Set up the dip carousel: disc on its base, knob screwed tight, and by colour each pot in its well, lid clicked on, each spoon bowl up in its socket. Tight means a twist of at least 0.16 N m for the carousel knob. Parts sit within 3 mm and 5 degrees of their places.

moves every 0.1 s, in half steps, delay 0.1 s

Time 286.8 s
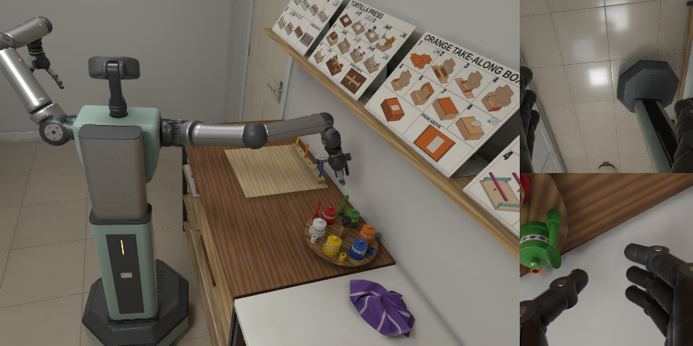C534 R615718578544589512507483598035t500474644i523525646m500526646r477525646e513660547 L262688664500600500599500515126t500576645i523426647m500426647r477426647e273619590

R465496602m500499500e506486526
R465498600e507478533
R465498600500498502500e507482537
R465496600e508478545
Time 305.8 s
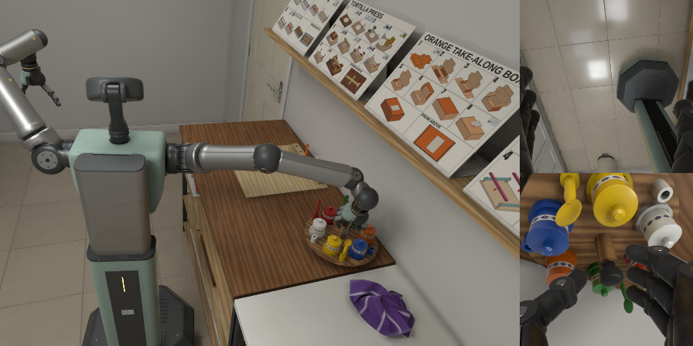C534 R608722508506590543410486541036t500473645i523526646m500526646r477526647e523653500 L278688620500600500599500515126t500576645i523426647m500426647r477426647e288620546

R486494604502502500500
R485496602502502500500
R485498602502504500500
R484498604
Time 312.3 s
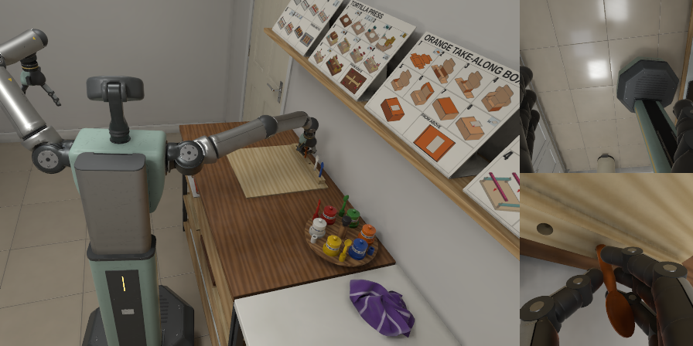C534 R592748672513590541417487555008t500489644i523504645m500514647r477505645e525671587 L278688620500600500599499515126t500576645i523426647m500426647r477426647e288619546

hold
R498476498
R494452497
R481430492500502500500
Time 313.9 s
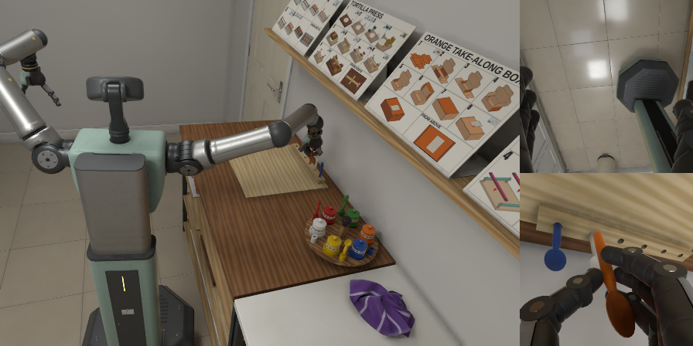C534 R592727633519590540427486566007t500489644i523504645m500514647r477505645e534655545 L278688620501600500599499515126t500576645i523426647m500426647r477426647e288619546

R556488408500512500500
R556490408498510500500
R556490408500510500500
R556492408500510500500
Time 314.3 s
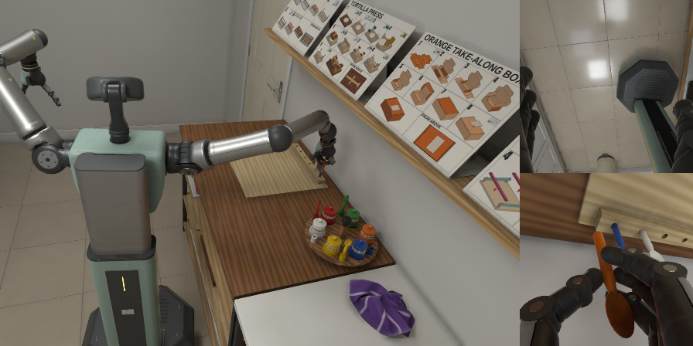C534 R605725613521590538433485572007t500489644i523504645m500514647r477505645e534654535 L278688620501600500599499515126t500576645i523426647m500426647r477426647e288619546

R556494408500510500500
R556496406500510500500
R556496406500510500500
R554496407500510500500
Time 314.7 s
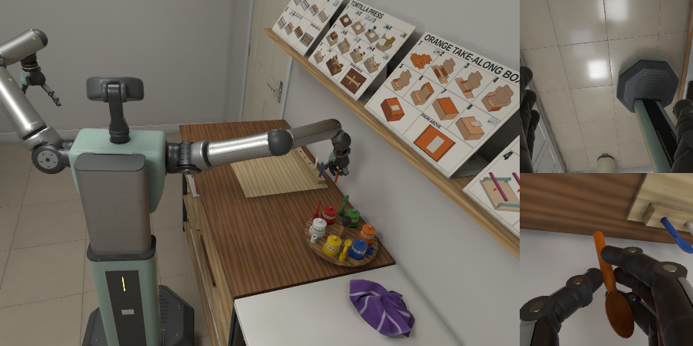C534 R618724593524590537438484577007t500489644i523504645m500514647r477505645e533654529 L278688620501600500599499515126t500576645i523426647m500426647r477426647e288619546

R552498407500510500500
R551498405500510500500
R549498405500510500500
R547498405500512500500
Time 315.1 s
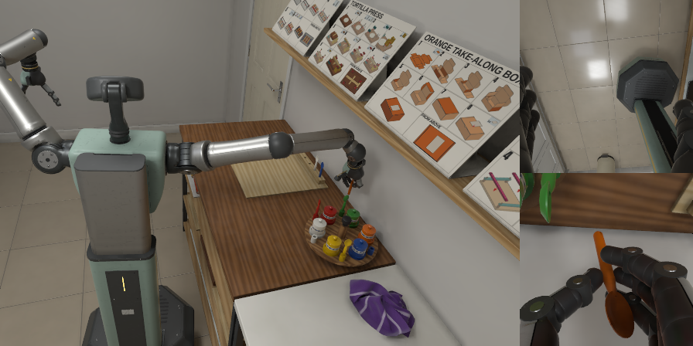C534 R630724572526590536444484581007t500489644i523504645m500514647r477505645e534657528 L278688620501600500599499515126t500576645i523426647m500426647r477426647e288619546

R545500403500512500500
R545500399500510500500
R541500402500510500500e518558520
R532506417500510498500e513554505
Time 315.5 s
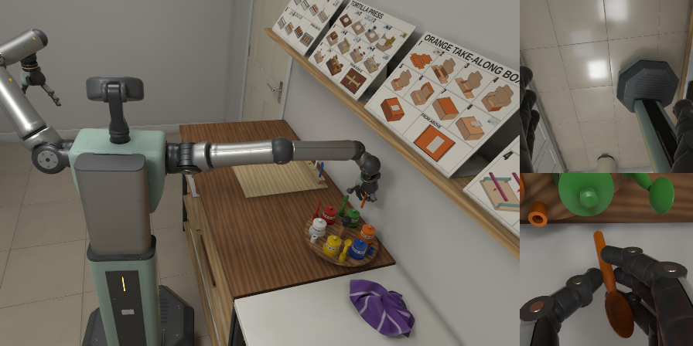C534 R640725551528590534451483585007t500489644i523504645m500514647r477505645e537665532 L278688620501600500599499515126t500576645i523426647m500426647r477426647e288620546

R527514427500508498500e511552487
R521522444500506500500e504544478
R511532465
R504530484500502498500
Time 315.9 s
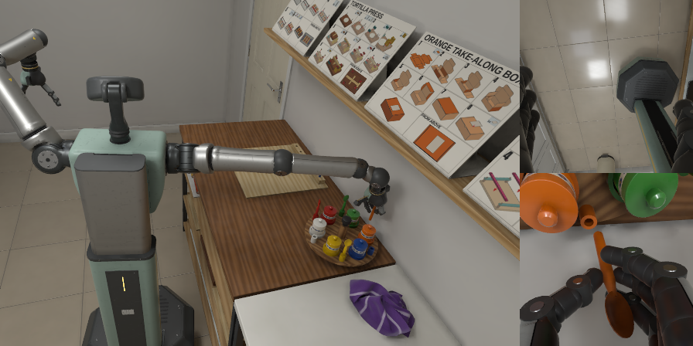C534 R645729538529590533455483588007t500488644i523504645m500514647r477505645e539676530 L278688620501600500599499515126t500576645i523426647m500426647r477426647e288620546

R501516494500502498500
hold
hold
hold
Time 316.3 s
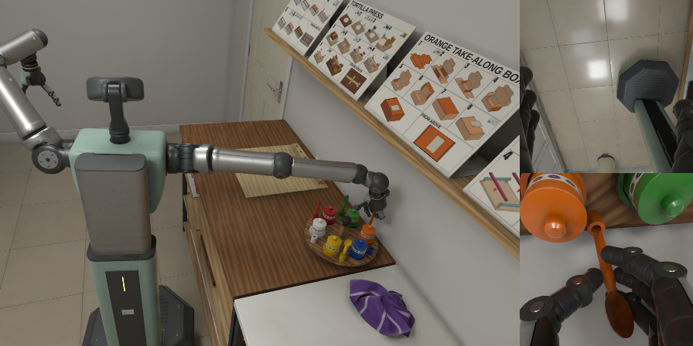C534 R646732537530590532456483588007t500488644i523504645m500514647r477505645e539678529 L278688620501600500599499515126t500576645i523426647m500426647r477426647e288620546

hold
hold
R498500496
hold
hold
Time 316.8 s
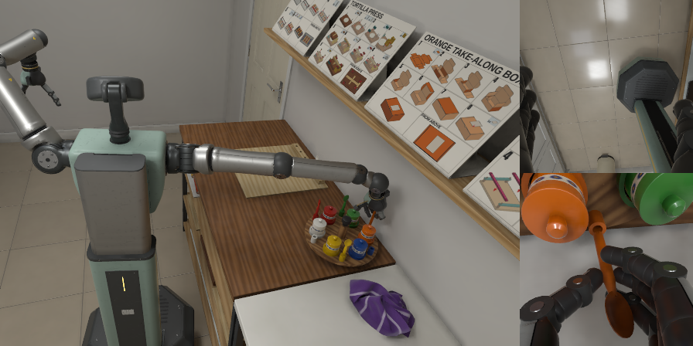C534 R646732536530590532456483588007t500488644i523504645m500514647r477505645e539678529 L278688620500600500599500515126t500576645i523426647m500426647r477426647e288619546

hold
R498500498
R498504500
R498506502502500498500
R498508500
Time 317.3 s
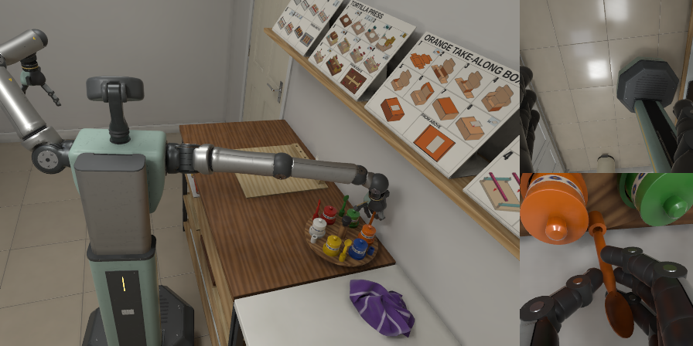C534 R646733537530590532456483588007t500488644i523504645m500514647r477505645e539679529 L278688620500600500599499515126t500576645i523426647m500426647r477426647e288620546

R498508496
R498510498
R498510498
R498508498
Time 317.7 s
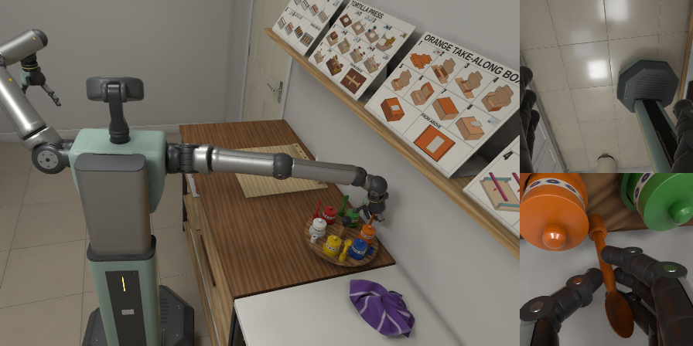C534 R646736537531589533456483588007t500489644i523504645m500514647r477505645e539678528 L278688620501600500599499515126t500576645i523426647m500426647r477426647e288620546

R498508496
R498508498
R498508498
R498508498
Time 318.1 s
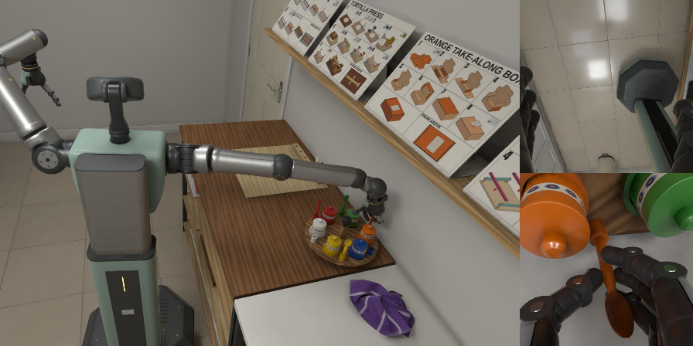C534 R646738537531589533456483588007t500489644i523504645m500514647r477505645e539679528 L278688620500600500599499515126t500576645i523426647m500426647r477426647e288620546

R498508498
R498508496
R498508496
R498508498
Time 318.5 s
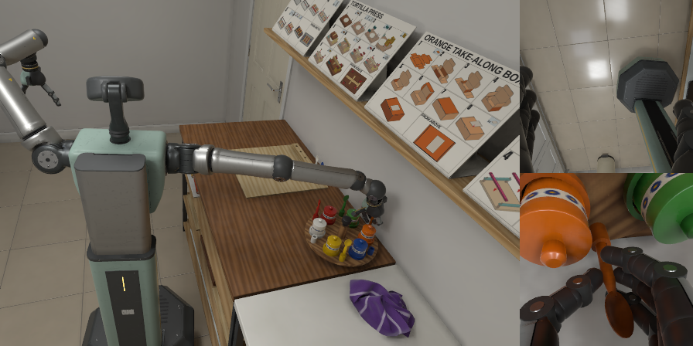C534 R646741537531589533456483588007t500488644i523504645m500514647r477505645e539680527 L278688620500600500599499515126t500576645i523426647m500426647r477426647e288620546

R498508498
hold
hold
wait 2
Rt500503499m500492497
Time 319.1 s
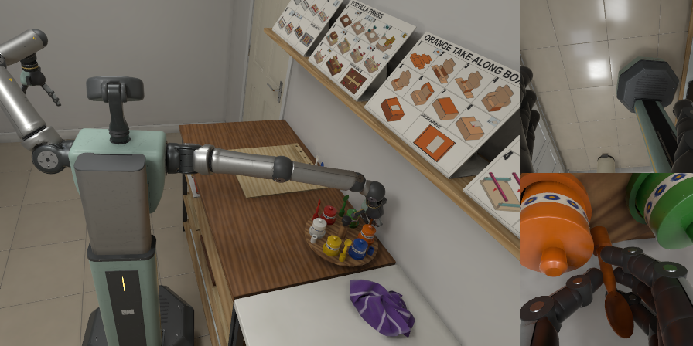C534 R647742537531589533456483588007t500488644i523504645m500513647r477505645e540681527 L278688620500600500599499515126t500576645i523426647m500426647r477426647e288620546

Rt500501500m500498499
Rt500499500m500501500
R498496498i500501500r500501500
Rt500499500i500502500m500501500r500502500
R498494498t500499500
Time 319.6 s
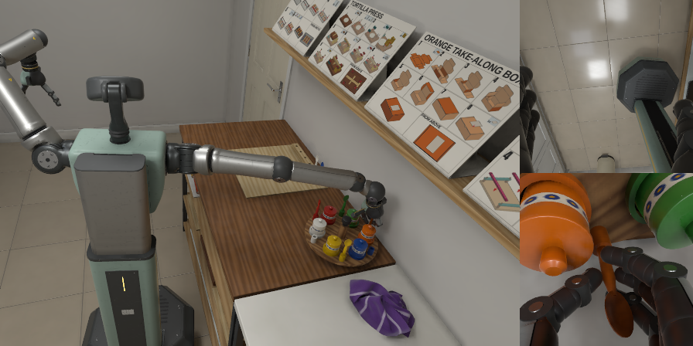C534 R647742537531589533456483588011t500487645i523505645m500515647r477505645e540681527 L278688620500600500599499515126t500576645i523426647m500426647r477426647e288620546

R496490498t500496499i500504500m500503499r500504500
R496486498t500493500i500511501m500506500r500510501
R498480496t500490501i500515502m500509500r500514502
R498476498t500488500i500516501m500510500r500516501
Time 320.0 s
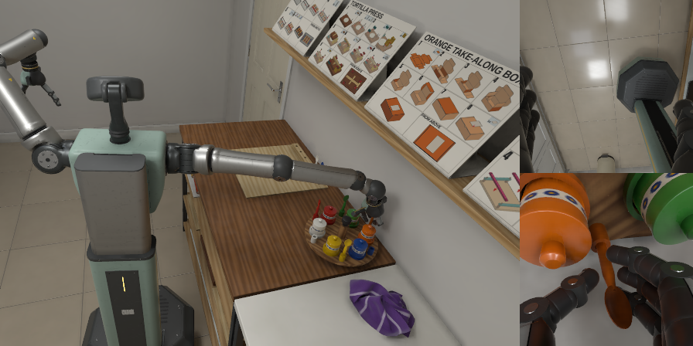C534 R646740537531589533456483588019t500483644i523512645m500519647r477512645e539680527 L278688620500600500599500515126t500576645i523426647m500426647r477426647e288619546

R498468498t500488500i500514501m500510500r500514501
R496456498t500492500m500506500
R494434505500498500500m500502500
R489422513500494500500t500502500i500498500m500497500r500499500
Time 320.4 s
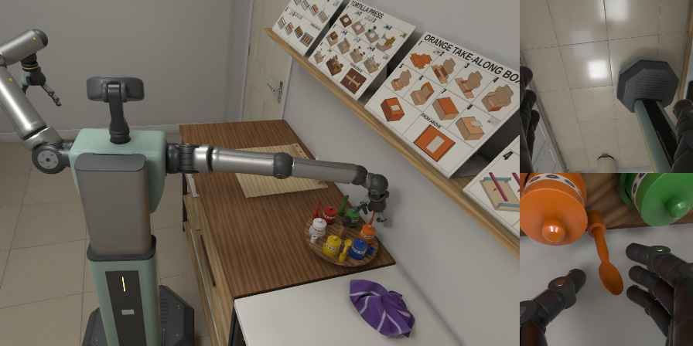C534 R646732537531589533456483588041t500471645i523527647m500529647r477527646e539678528 L278688620500600500599500515126t500576645i523426647m500426647r477426647e288619546

R478442540498486500500t500502500i500498500m500498500r500499500
R464468570496480500500t500501500i500499500
R458486588496474502500t500501500i500499500m500499500
R456492590496472502500t500504499i500498499m500497499r500498500
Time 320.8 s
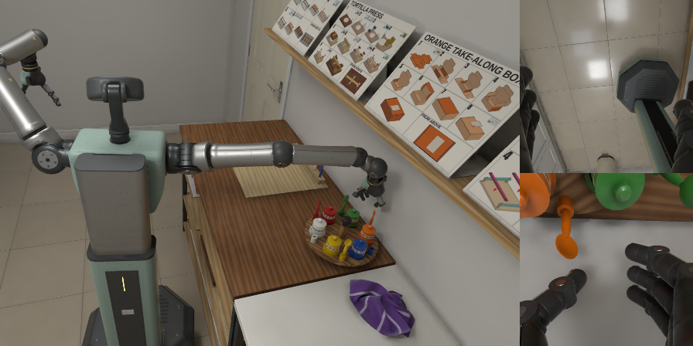C534 R641722548527590534446485583038t500472645i523526647m500527647r477527646e538667531 L278688620500600500599500515126t500576645i523426647m500426647r477426647e288620546

R454498593498472502500t500501500i500499500m500498500
R456498590498474500500t500503500i500498500m500498500r500499500
R456498590498474500500t500499500i500500501
R454498591500472502500
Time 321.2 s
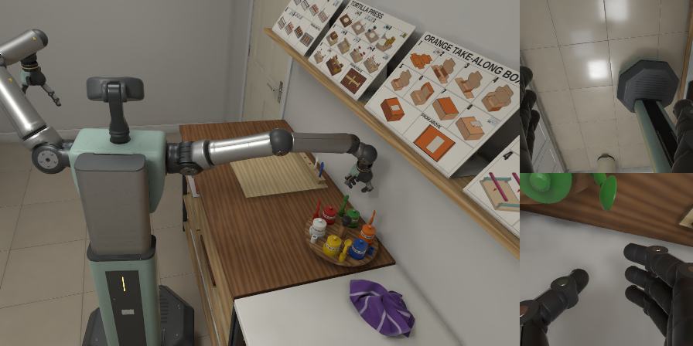C534 R632722569519592536430487571033t500474645i523524646m500525647r477525646e535657534 L278688620500600500599500515126t500576645i523426647m500426647r477426647e288619546

R454498593500472502500i500501500
R456498592500472500500
R456496590500472500500
R456496590502474502500
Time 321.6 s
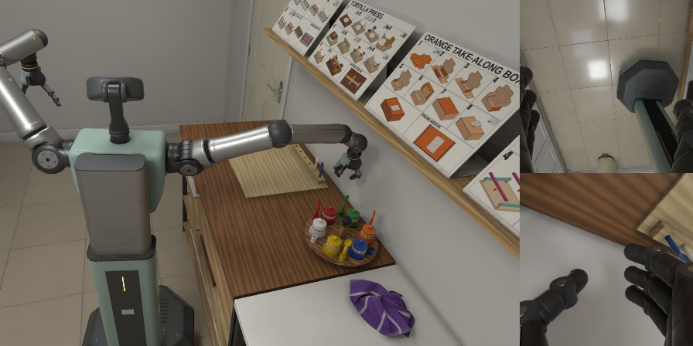C534 R622722590511592538417487555034t500473645i523525647m500525647r477525646e533653540 L278688620500600500599500515126t500576645i523426647m500426647r477426647e288619546

R456498592502474502500
R456498590502472500500
R456498590504472500500
R456498590504474500500
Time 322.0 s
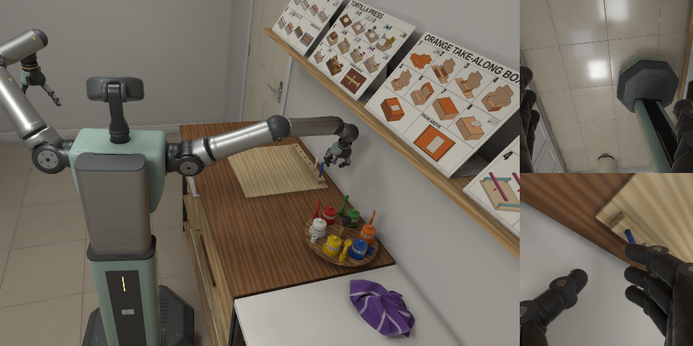C534 R613721611502592540408486536034t500473645i523525647m500525647r477525646e532652550 L278688620500600500599500515126t500576645i523426647m500426647r477426647e288619546

R456500588504474500500
R456504588504474500500
R463522578506474499500
R471546559506476499500
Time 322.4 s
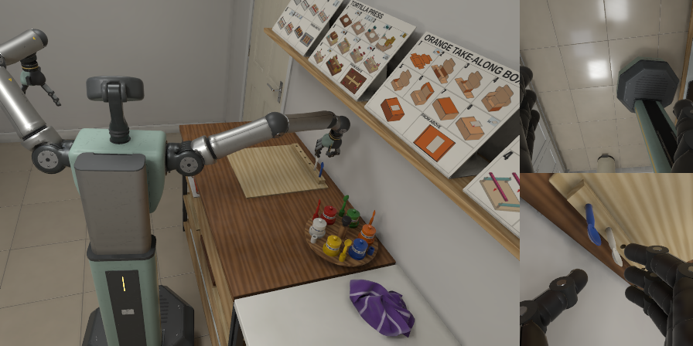C534 R604723631494591541402486517034t500473645i523525647m500525647r477525646e531654560 L278688620500600500599500515126t500576645i523426647m500426647r477426647e288619546

R485554530506482499500
R495546509
R498524498502498500500
hold
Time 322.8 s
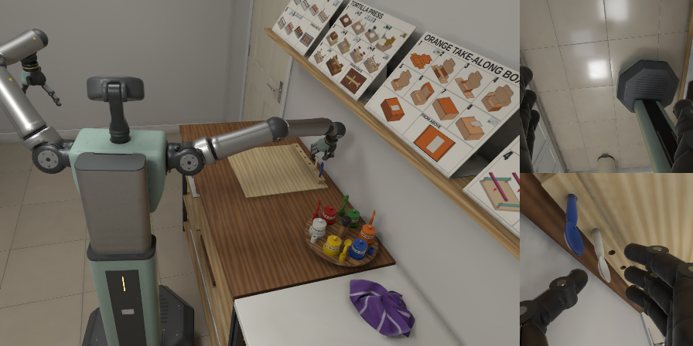C534 R601734637490590543401486506034t500473645i523525647m500525647r477525646e533662565 L278688620500600500599500515126t500576645i523426647m500426647r477426647e288619546

hold
hold
R498510502
R501522506
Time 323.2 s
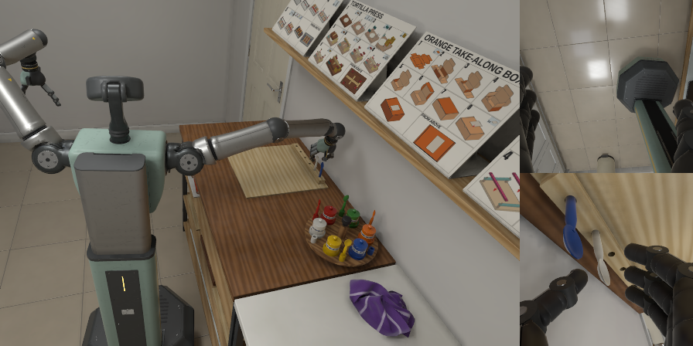C534 R601734638490590543401486506034t500473645i523525647m500525647r477525646e533662565 L277688620501600500599499515126t500576645i523426647m500426647r477426647e288619546

R501534512
R499540516t500501500i500498500m500498500r500499500
R500540518t500504500i500495500m500495500r500496500
R499536516i500495500
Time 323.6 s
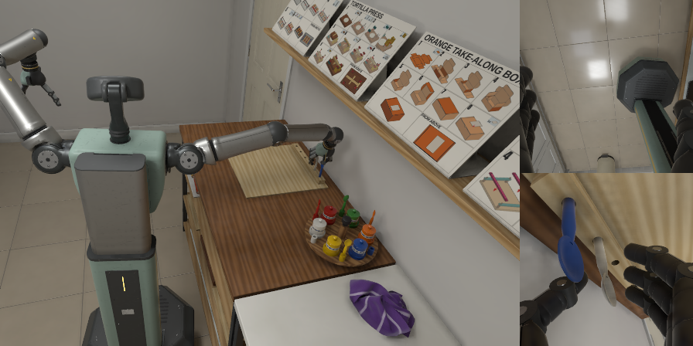C534 R602742641490590542401486506033t500473645i523524647m500524647r477525646e533668568 L278688620500600500599500515126t500576645i523426647m500426647r477426647e288619546

R499528510t500504500i500495500m500495500r500496500
R498514504t500504500i500495500m500495500r500496500
R498504500t500504500i500495500m500495500r500496500
Rt500504500i500495500m500495500r500496500
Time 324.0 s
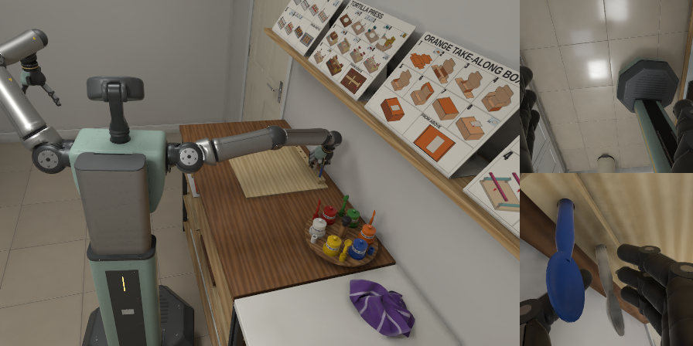C534 R602748644490590542401486506022t500478645i523518647m500518647r477520646e533674571 L278688620500600500599500515126t500576645i523426647m500426647r477426647e288619546

Rt500504500i500495500m500495500r500496500
Rt500504500i500495500m500495500r500496500
R498498496t500504500i500495500m500495500r500496500
Rt500504500i500495500m500495500r500496500
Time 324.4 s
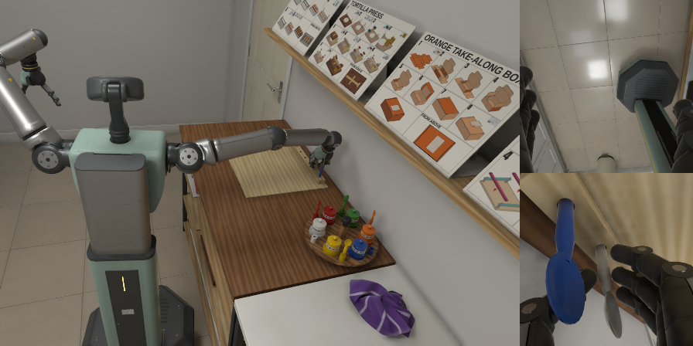C534 R602748644490590543401486506012t500482645i523512647m500512647r477515646e533675572 L278688620501600500599499515126t500576645i523426647m500426647r477426647e288619546

Rt500504500i500495500m500498500r500496500
Rt500499500i500494499m500500499r500496500
Ri500495500m500500499r500496500
Rr500495500
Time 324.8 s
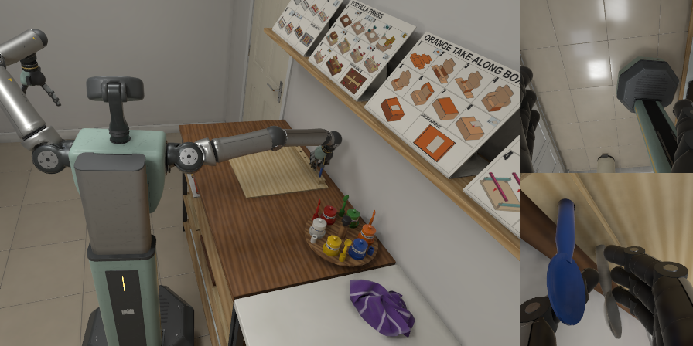C534 R602748644490590543401486506010t500484645i523506646m500511647r477510646e533675572 L278688620501600500599499515126t500576645i523426647m500426647r477426647e288619546

Rr500495500
Rr500498500
Rt500504499i500498499m500498499
Rt500507498i500497498m500496499r500499499
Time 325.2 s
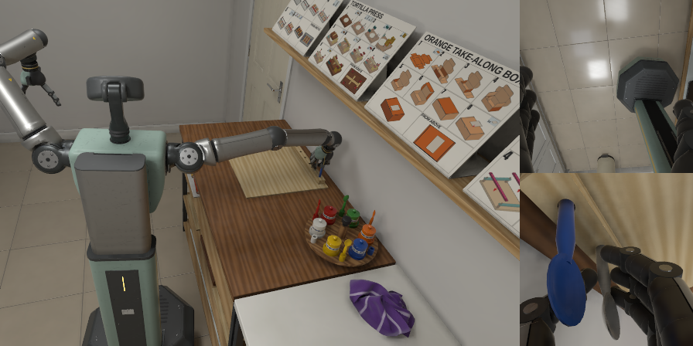C534 R602748644490590543401486506011t500483645i523504647m500511647r477506647e533675572 L278688620500600500599500515126t500576645i523426647m500426647r477426647e288619546

Rt500509497i500496498m500495498r500498498
hold
Ri500497499m500493498
Rt500505498r500499500
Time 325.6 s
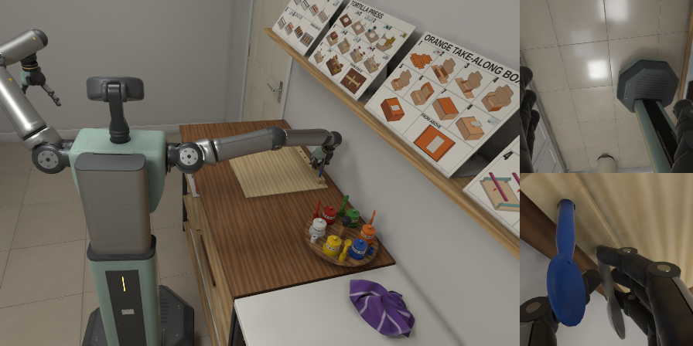C534 R602748644490590543401486506008t500486644i523500645m500512647r477504645e533675572 L278688620500600500599500515126t500576645i523426647m500426647r477426647e288619546

Ri500499500
R496494498m500492497
hold
hold
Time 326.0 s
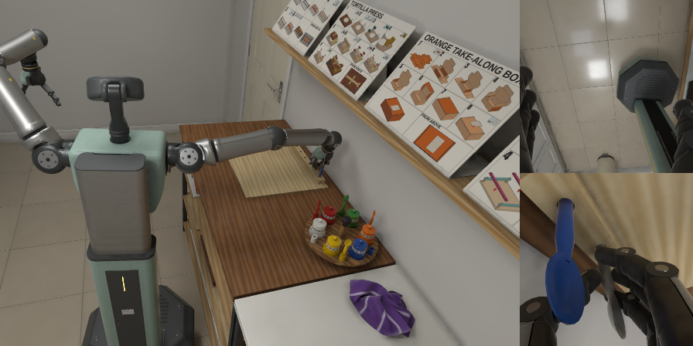C534 R602748644490590543401486506008t500486644i523499645m500512647r477504645e533675572 L278688620500600500599500515126t500576645i523426647m500426647r477426647e288619546

hold
R498476496
R495454494
R485440491500498500500
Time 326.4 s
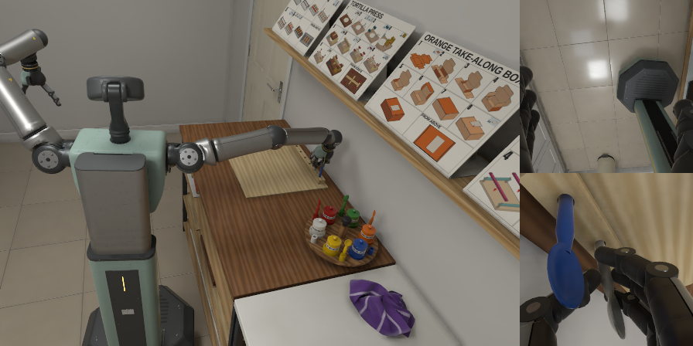C534 R602745644490590543401486506007t500486644i523499645m500512647r477503645e533674571 L278688620500600500599500515126t500576645i523426647m500426647r477426647e288619546

R473436486
R468436481500498500500
R463446469500496500500e494442458
R458456458500494500500
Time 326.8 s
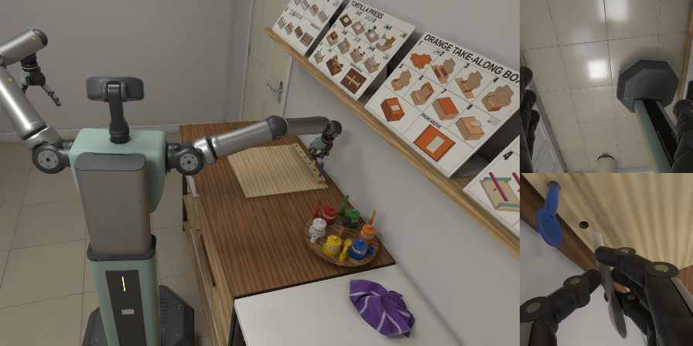C534 R597732641489590543401486505007t500486644i523499645m500512647r477503645e532661566 L277688620501600500599499515126t500576645i523426647m500426647r477426647e288619546

R457458450500494500500
R461456429500494502500
R466454411500492502500
R474456398500492502500
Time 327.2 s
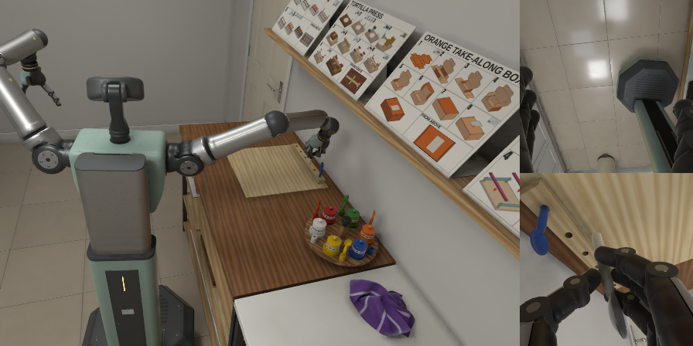C534 R588724628487589543401486500007t500486644i523499645m500512647r477503645e530648551 L278688620501600500599499515126t500576645i523426647m500426647r477426647e288620546

R484458393500492502500
R492464392500492500500m500491497
R498466392500492500500
R502470393500492502500
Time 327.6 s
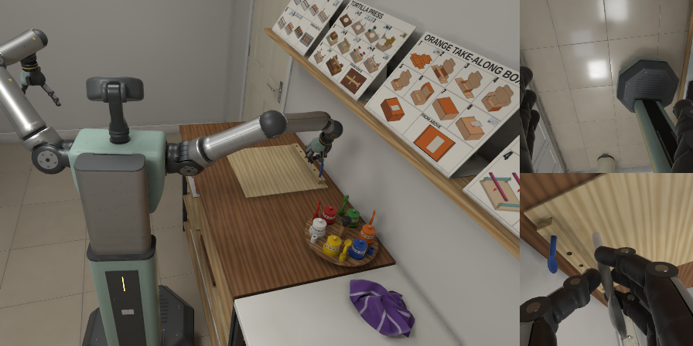C534 R585716605485589543401486495007t500486644i523499645m500512647r477503645e526639533 L278688620501600500599499515126t500576645i523426647m500426647r477426647e288620546

R504472391500492502500
R506478389500492500500
R506480387498492500500t500503499
R504484387498492502500t500501500i500501501m500493497r500502501
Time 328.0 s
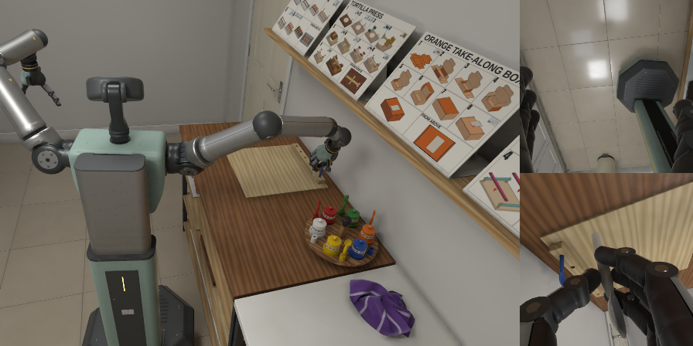C534 R587711581482589543402485489007t500486644i523499645m500511647r477503645e520635521 L278688620501600500599499515126t500576645i523426647m500426647r477426647e288620546

R504488389500492502500
R502492389500492500500t500501500i500501501m500494498
R500494388500492500500i500501500m500495498
R498496388500492502500
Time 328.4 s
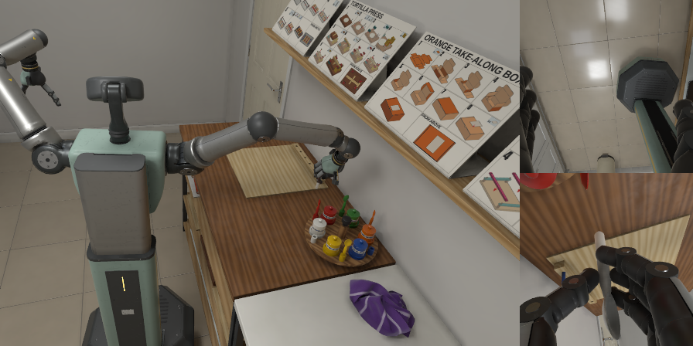C534 R587709557479588542403484483008t500484645i523500646m500510647r477505646e516633514 L278688620501600500599499515126t500576645i523426647m500426647r477426647e288620546

R495498386500492502500
R494506388500492500500t500503499
R490512390500492500500
R488528395500492502500
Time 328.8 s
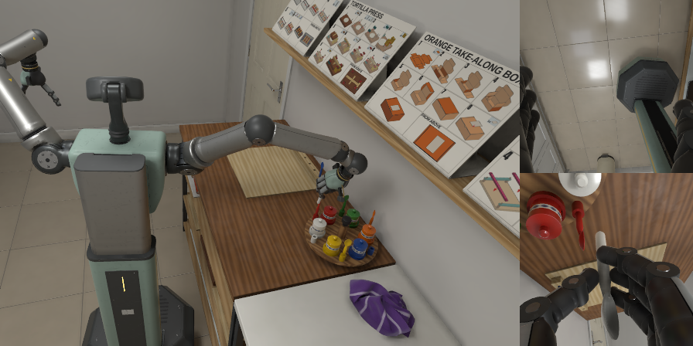C534 R586710532475588541404484477008t500484645i523501646m500510647r477505646e514633509 L278688620501600500599499515126t500576645i523426647m500426647r477426647e288620547

R489548407500492500500t500504499i500499500
R492572434500494500500m500495498r500499500
R494586460500494500500t500505499
R497576484t500505498m500494498
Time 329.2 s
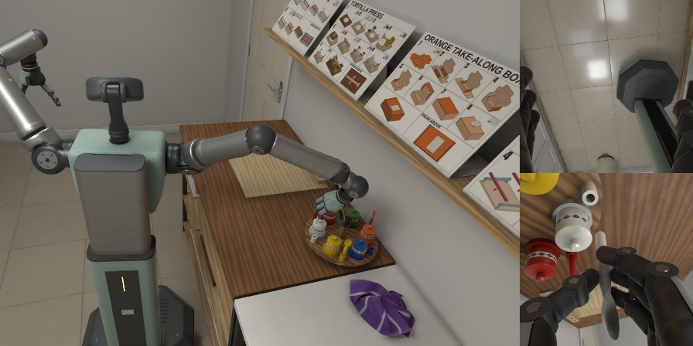C534 R584722515473587541405483472008t500485645i523500646m500510647r477505646e516638504 L278688620501600500599499515126t500576645i523426647m500426647r477426647e288620547

R499554494t500506497i500499499r500499499
R498528498498500500500t500507497i500498499m500493497r500499499
Rt500506498m500492497
Rr500499500
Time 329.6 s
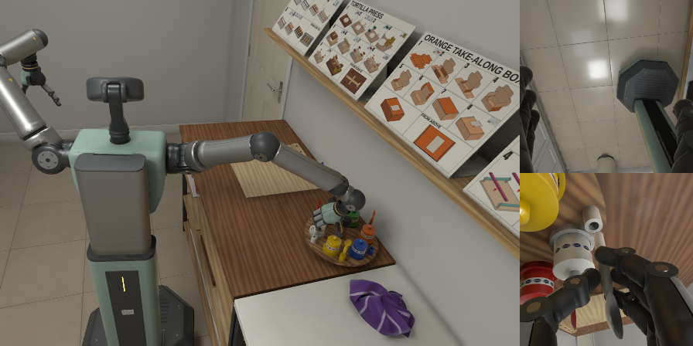C534 R584732514472587540406483471007t500486644i523499645m500511647r477503645e519644503 L278688620500600500599500515126t500576645i523426647m500426647r477426647e288620547

hold
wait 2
R500498500
R500500500
hold
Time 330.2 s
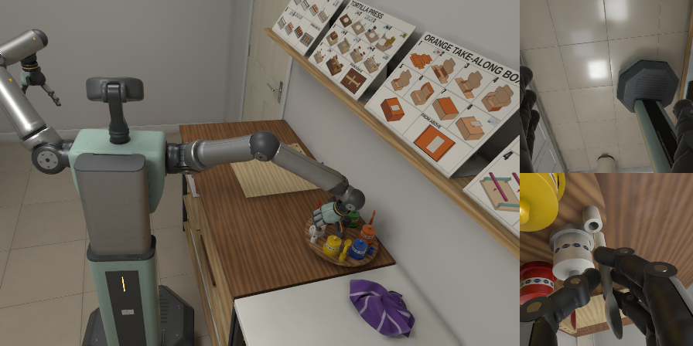C534 R584732514472587540406483471007t500486645i523498645m500511647r477503645e519644503 L278688620500600500599500515126t500576645i523426647m500426647r477426647e288620547

hold
R500498498
hold
R498500498500500496500
R498504496495500488500
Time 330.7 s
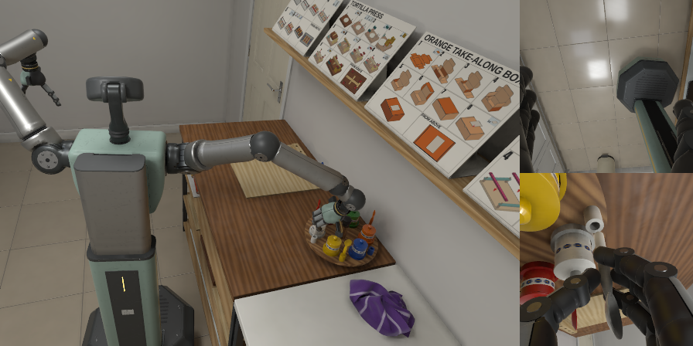C534 R584733514472587540406483471007t500486645i523498645m500511647r477503645e520644503 L278688620500600500599500515126t500576645i523426647m500426647r477426647e288620547

R498504496495500488500
hold
hold
Rm500491496
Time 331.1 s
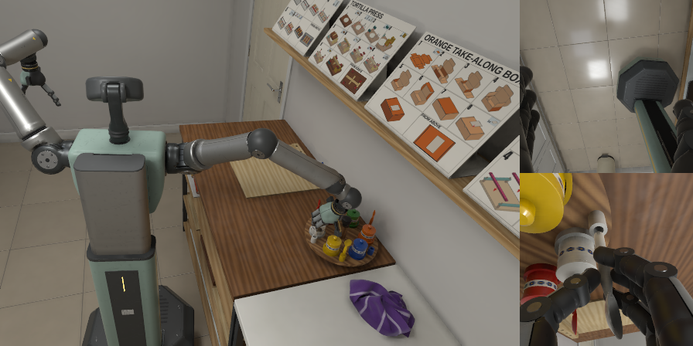C534 R584734514477590537405488471007t500486645i523498645m500511647r477503645e517641503 L277688620501600500599499515126t500576645i523426647m500426647r477426647e288620547

hold
R498500498
R496500498498500498500
R496504498
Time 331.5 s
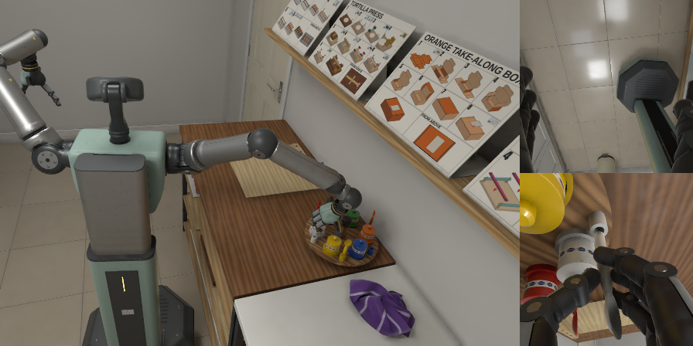C534 R584734514477590537405488471007t500486645i523498645m500511647r477503645e517641503 L278688620500600500599500515126t500576645i523426647m500426647r477426647e288620547

R498506498
R500508498
R500508498
R498510498
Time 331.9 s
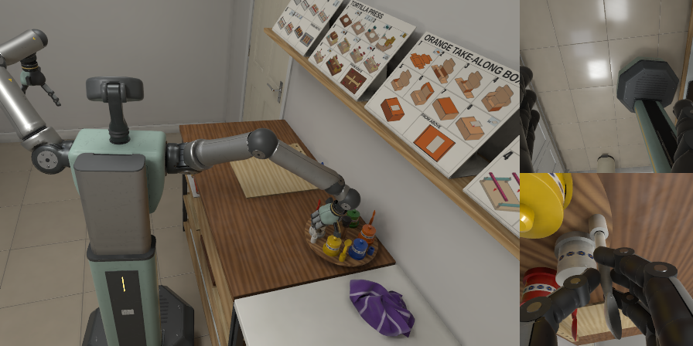C534 R584736514478590537405488471007t500486645i523498645m500511647r477503645e518642503 L278688620500600500599499515126t500576645i523426647m500426647r477426647e288620547

R498510498
R498508498
R498508498
R498508498
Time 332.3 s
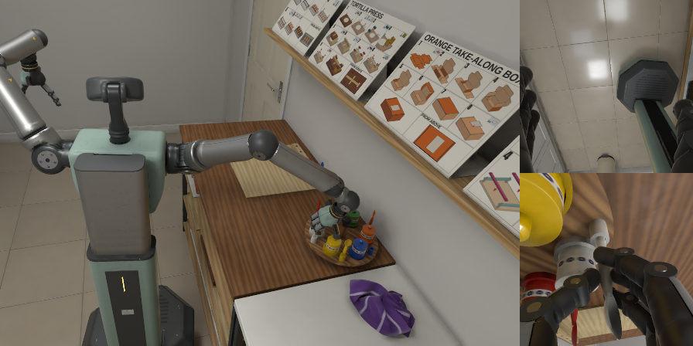C534 R584738514478590537405488471007t500486645i523498645m500511647r477503645e518643502 L278688620500600500599499515126t500576645i523426647m500426647r477426647e288620547

R498508498
R500508498
R500508498
R498508498
